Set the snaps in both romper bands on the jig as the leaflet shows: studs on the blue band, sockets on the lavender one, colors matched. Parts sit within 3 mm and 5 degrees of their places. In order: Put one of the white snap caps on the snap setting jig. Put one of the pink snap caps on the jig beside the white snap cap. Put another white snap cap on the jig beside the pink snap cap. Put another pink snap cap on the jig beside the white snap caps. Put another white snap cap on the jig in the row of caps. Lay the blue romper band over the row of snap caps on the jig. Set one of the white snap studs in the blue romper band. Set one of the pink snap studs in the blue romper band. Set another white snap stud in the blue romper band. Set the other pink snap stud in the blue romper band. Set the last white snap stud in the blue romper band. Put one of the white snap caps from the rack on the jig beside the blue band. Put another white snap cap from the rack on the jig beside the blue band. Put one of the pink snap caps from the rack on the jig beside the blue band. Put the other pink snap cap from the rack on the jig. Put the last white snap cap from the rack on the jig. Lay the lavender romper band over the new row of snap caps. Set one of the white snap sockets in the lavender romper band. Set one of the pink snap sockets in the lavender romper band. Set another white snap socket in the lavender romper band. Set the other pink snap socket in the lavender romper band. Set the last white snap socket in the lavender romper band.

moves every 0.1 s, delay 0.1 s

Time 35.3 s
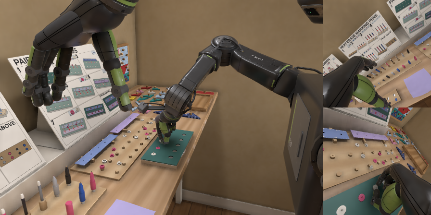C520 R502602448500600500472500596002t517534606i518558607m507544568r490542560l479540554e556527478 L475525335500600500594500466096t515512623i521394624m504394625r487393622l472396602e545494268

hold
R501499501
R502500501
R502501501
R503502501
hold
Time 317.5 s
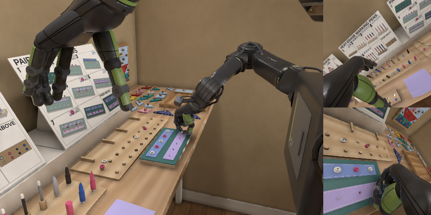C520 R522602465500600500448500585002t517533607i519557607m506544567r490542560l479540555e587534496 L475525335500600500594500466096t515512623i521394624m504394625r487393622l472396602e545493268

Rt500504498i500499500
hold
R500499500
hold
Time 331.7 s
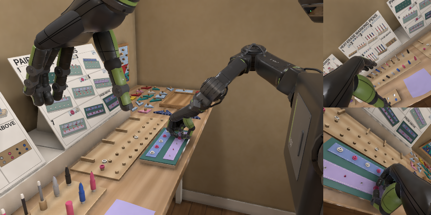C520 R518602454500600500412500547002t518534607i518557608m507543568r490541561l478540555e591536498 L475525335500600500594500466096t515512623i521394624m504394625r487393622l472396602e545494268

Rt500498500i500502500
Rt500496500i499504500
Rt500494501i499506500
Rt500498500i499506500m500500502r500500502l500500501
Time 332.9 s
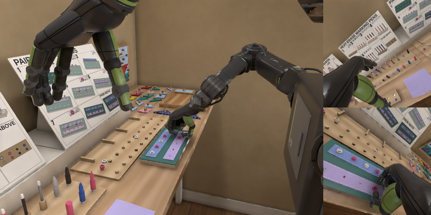C520 R518600455500600500412500547009t518530607i518564608m507543574r490540566l478540558e591535498 L475525335500600500594500466096t515512623i521394624m504394625r487393622l472396602e545494268

hold
hold
R493498501500496500500
R485498502500492500500
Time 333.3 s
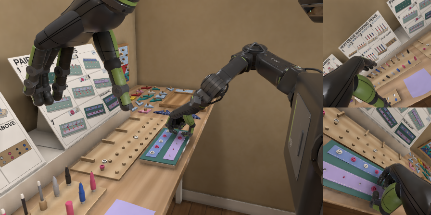C520 R518599455500600500412500547009t518530607i518564608m507543574r490540566l479539559e592535498 L475525335500600500594500466096t515512623i521394624m504394625r487393622l472396602e545494268

R477499504500488500500
R471500506500485500500
R467500506500484500500
R467500504500483501500
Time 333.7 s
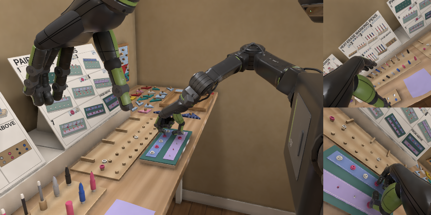C520 R507599457501600500404500529009t518530607i518564608m507543574r490540566l479539559e589535497 L475525335500600500594500466096t515512623i521394624m504394625r487393622l472396602e545494268

R467499503500483501500e485497495
R467499504499483501500
R467498505499483501500
R467498506500483501500
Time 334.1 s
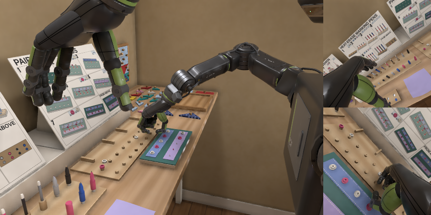C520 R492599459500600500400500503009t518530607i518564608m507543574r490540566l479539559e582534495 L475525335500600500594500466096t515512623i521394624m504394625r487393622l472396602e545494268

R467500505500484501500
R471502504500485501500
R481504503500490501500
R492506502
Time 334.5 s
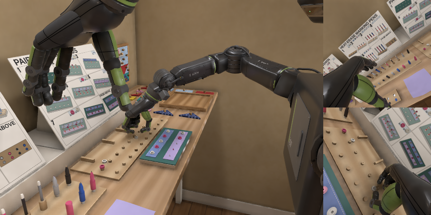C520 R478600461500600499402500481009t518530607i518564608m507543574r490540566l479539559e573537492 L475525335500600500594500466096t515512623i521394624m504394625r487393622l472396602e545494268

R499504501501499500500
hold
hold
hold
hold
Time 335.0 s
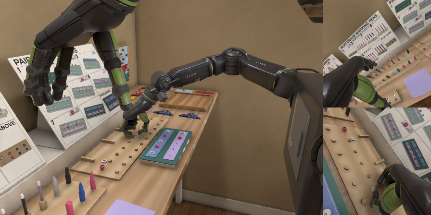C520 R477602461500600500402500479009t518530607i518564608m507543574r490540566l479539559e571538491 L475525335500600500594500466096t515512623i521394624m504394625r487393622l472396602e545494268

R501501500
R502503499
R502505499
R502505500
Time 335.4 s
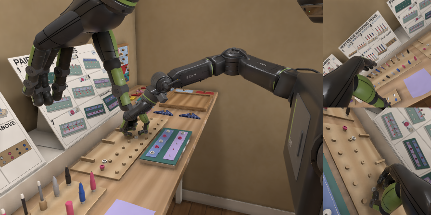C520 R477603461500600500402500479009t518530607i518564608m507543574r490540566l479539559e571539491 L475525335500600500594500466096t515512623i521394624m504394625r487393622l472396602e545494268

R502505500
R502504500
R501503500
hold
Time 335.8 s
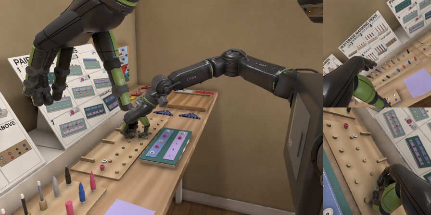C520 R477605461500600500402500479009t518530607i518564608m507543574r490540566l479539559e571540491 L475525335500600500594500466096t515512623i521394624m504394625r487393622l472396602e545494268

hold
Rt500505500i501496501
hold
R501500500i501495501
Ri500495500
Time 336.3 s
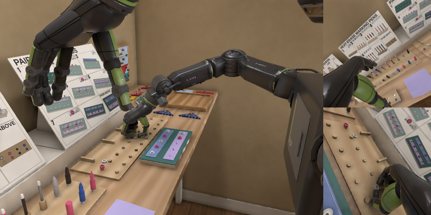C520 R477605461500600500402500479003t518534607i519561608m507543574r490540566l479539559e570540491 L475525335500600500594500466096t515512623i521394624m504394625r487393622l472396602e545494268

Ri500497500
Rt500499499i500498499r500500499
Rm500500498r500500497l500500498
Rt500502499i500497499m500500497
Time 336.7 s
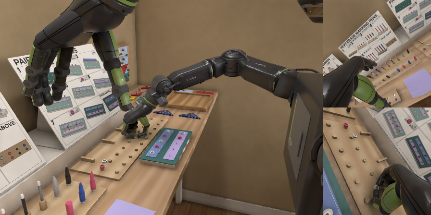C520 R477605461500600500402500479003t518533606i518559608m507543574r490540566l479539559e570540491 L475525335500600500594500466096t515512623i521394624m504394625r487393622l472396602e545494268

Rm500500497r500500497l500500497
R502501500m500500497r500501498
Rt500502499r500501498l500501498
Rm500501498
R501500501
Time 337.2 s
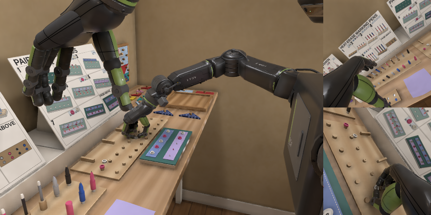C520 R477605461500600500402500479002t518534606i518558608m507543569r490541561l479540556e570540491 L475525335500600500594500466096t515512623i521394624m504394625r487393622l472396602e545494268

hold
hold
hold
R501497500
R501496500
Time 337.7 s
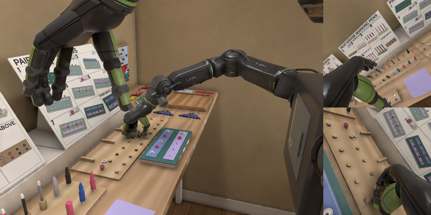C520 R477605461500600500402500479002t518534606i518558608m507544568r490541561l479540555e570540491 L475525335500600500594500466096t515512623i521394624m504394625r487393622l472396602e545494268

R501493500
R501491499
R501491499
R501493499
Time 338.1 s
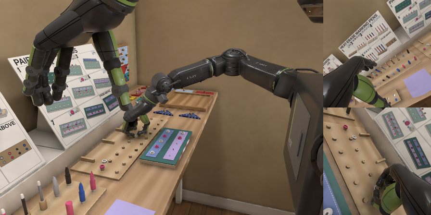C520 R477603461500600500402500479002t518534606i518558608m507544568r490541561l479540555e571539491 L475525335500600500594500466096t515512623i521394624m504394625r487393622l472396602e545494268

R501495499
hold
hold
hold
R504493498500501501500
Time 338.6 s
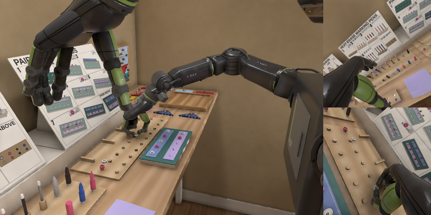C520 R477602461500600500402500479002t518534606i518558608m507544568r490541561l479540555e571539491 L475525335500600500594500466096t515512623i521394624m504394625r487393622l472396602e545494268

R508487496500503501500
R518485494500507500500
R527487491499510500500
R531492488500513500500
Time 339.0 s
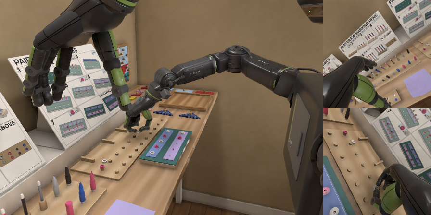C520 R481598459500600500401500484002t518534606i518558608m507544568r490541561l479540555e574536492 L475525335500600500594500466096t515512623i521394624m504394625r487393622l472396602e545494268

R531498487500514500500
R531500487500514500500
R532500487500514499500e512495503
R532500487499514499500
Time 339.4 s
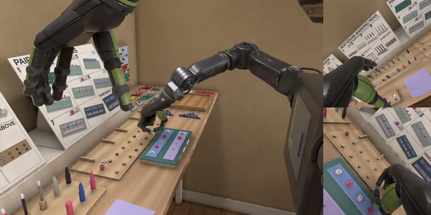C520 R494596454499600500400499504002t518534606i518558608m507544568r490541561l479540555e582534495 L475525335500600500594500466096t515512623i521394624m504394625r487393622l472396602e545494268

R532500487499514500500
R531499487500514500500
R529498487500513499500
R521498490500510499500
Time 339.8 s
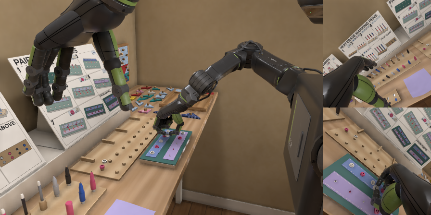C520 R508596448499600500403499525002t518534606i518558608m507544568r490541561l479540555e586533496 L475525335500600500594500466096t515512623i521394624m504394625r487393622l472396602e545494269

R512499494500506499500
R505499497
R502499499
R501499500500500500500
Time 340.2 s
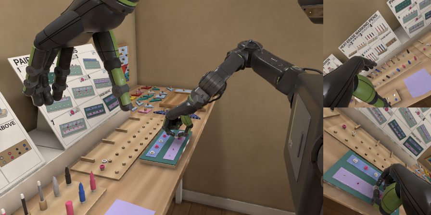C520 R514596445499600500406499535002t518534606i518558608m507544568r490541561l479540555e585532495 L475525335500600500594500466096t515512623i521394624m504394625r487393622l472396602e545494269

hold
R501500500
R501502500
R501505500i500497499
R501505500
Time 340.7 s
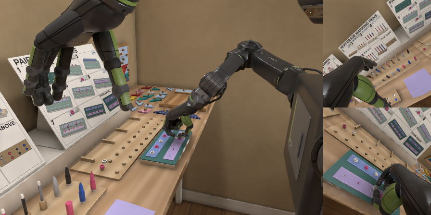C520 R514597445499600500406499535002t518534606i518558608m507544568r490541561l479540555e585532495 L475525335500600500594500466096t515512623i521394624m504394625r487393622l472396602e545494268

R501505500
R501505500
R501505500
R501505500
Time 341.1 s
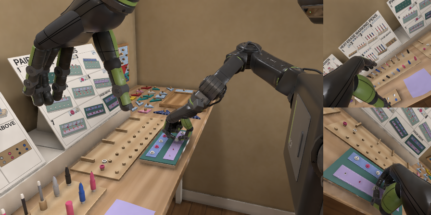C520 R514599445499600500406499535002t518534606i518557608m507544568r490541561l479540555e585534496 L475525335500600500594500466096t515512623i521394624m504394625r487393622l472396602e545494268

hold
hold
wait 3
R500499499
R500500499
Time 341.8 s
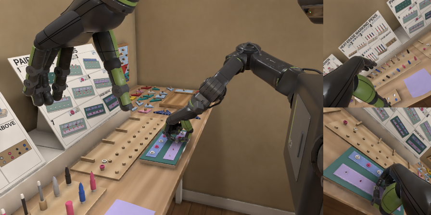C520 R514600445499600500406499535002t518534606i518557608m507544568r490541561l479540555e585534496 L475525335500600500594500466096t515512623i521394624m504394625r487393622l472396602e545494268

R500501500
R501501500e499497499
R501502500
R500502499
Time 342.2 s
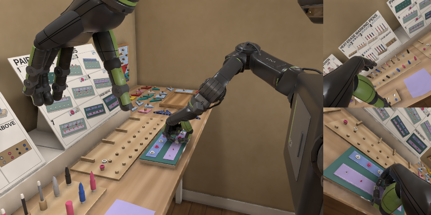C520 R514601445499600500406499535002t518534606i518557608m507544568r490541561l479540555e584534495 L475525335500600500594500466096t515512623i521394624m504394625r487393622l472396602e545494268

R501503500
hold
R501501500
hold
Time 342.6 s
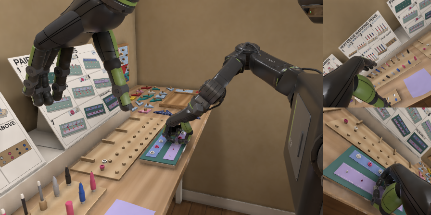C520 R514602445499600500406499535002t518534606i518557608m507544568r490541561l479540555e584534495 L475525335500600500594500466096t515512623i521394624m504394625r487393622l472396602e545494268

hold
hold
R501501500
hold
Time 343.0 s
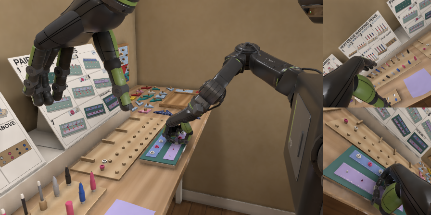C520 R514602445499600500406499535002t518534606i518557608m507544568r490541561l479540555e584534495 L475525335500600500594500466096t515512623i521394624m504394625r487393622l472396602e545494268

R501502500
hold
R501503500
hold
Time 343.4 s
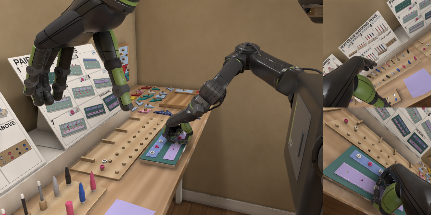C520 R514602445499600500406499535002t517534606i518558608m507544568r490541561l479540555e584534495 L475525335500600500594500466096t515512623i521394624m504394625r487393622l472396602e545494268

R500499500
hold
hold
hold
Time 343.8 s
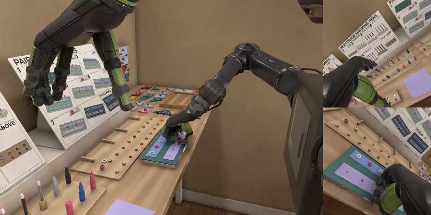C520 R514602445499600500406500535002t517534606i518557608m507544568r490541561l479540555e584534495 L475525335500600500594500466096t515512623i521394624m504394625r487393622l472396602e545494268

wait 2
R501500500t500501500
Ri500499499
Rt500499500i500501500
Rt500496501i500503500
Rt500494501i499505500
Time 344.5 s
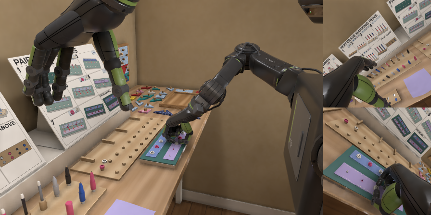C520 R514602445499600500406499535002t517534606i518558608m507544568r490541561l479540555e584534495 L475525335500600500594500466096t515512623i521394624m504394625r487393622l472396602e545494268

hold
Rt500499500i499504500m500500502r500500502l500500501
Rm500500504l500500502
Rm500500505r500499503
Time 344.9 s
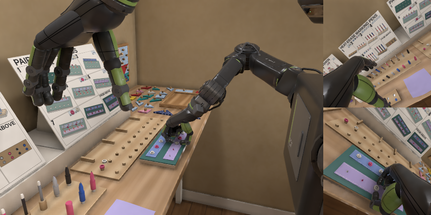C520 R514603445499600500406500535010t517528607i518563608m507544569r490541561l478540555e584535495 L475525335500600500594500466096t515512623i521394624m504394625r487393622l472396602e545494268

R501496500r500500502l500500502
R501492500r500500502
R501490501r500500502
R501491501l500499501
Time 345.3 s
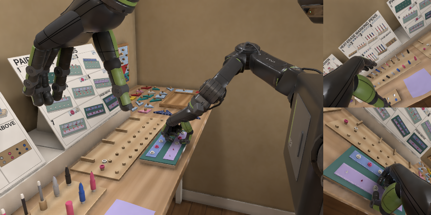C520 R514601445499600500406499535010t517530607i517564608m507544573r490541564l478540558e584534495 L475525335500600500594500466096t515512623i521394624m504394625r487393622l472396602e545494268

R500494500l501499502
Rm500500501
hold
hold
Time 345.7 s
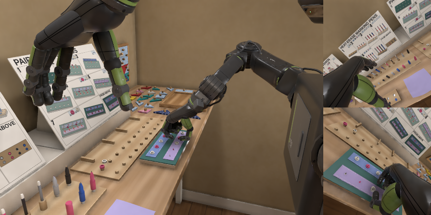C520 R514599445499600500406499535010t517530607i517564608m507544574r490540566l479539560e585533495 L475525335500600500594500466096t515512623i521394624m504394625r487393622l472396602e545494268

R494499496500501500500
R486499491500502500500
R477498485500502500500
R470498480500503500500
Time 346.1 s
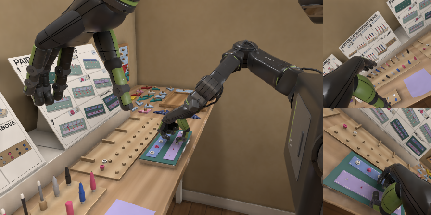C520 R510599443499600500407500537010t517530607i517564608m507544574r490540566l479539560e580532494 L475525335500600500594500466096t515512623i521394624m504394625r487393622l472396602e545494268

R466498478500503500500
R466498479500503500500
R467499480500503500500
R468501480500504501500e468498474
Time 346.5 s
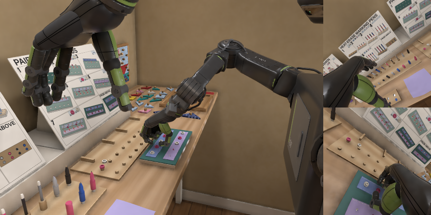C520 R495598433500600500409500541010t517530607i517564608m507544574r490540566l479539560e564531485 L475525335500600500594500466096t515512623i521394624m504394625r487393622l472396602e545494268

R467501480500504501500
R467500480500503500500
R467499480500503501500
R468498480500503501500
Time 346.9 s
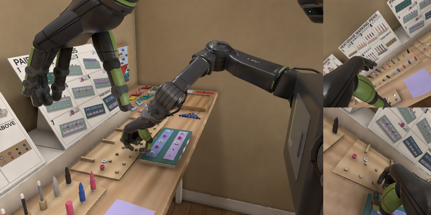C520 R480599425501600500411501546010t517530607i517564608m507544574r490540566l479539560e551531473 L475525335500600500594500466096t515512623i521394624m504394625r487393622l472396602e545494268

R469498480500503501500
R469498480500503501500
R469499480500503500500
R470500481500503500500
